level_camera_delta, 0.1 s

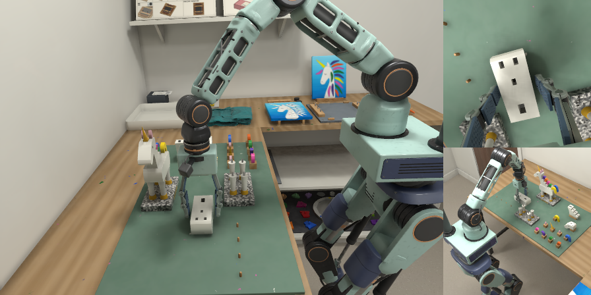R -75 497 682, 0 100 0, -100 0 0, 70. Base. Camera 547, -2 42 91, 100 4 0

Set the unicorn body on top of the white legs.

R500500500500500500477
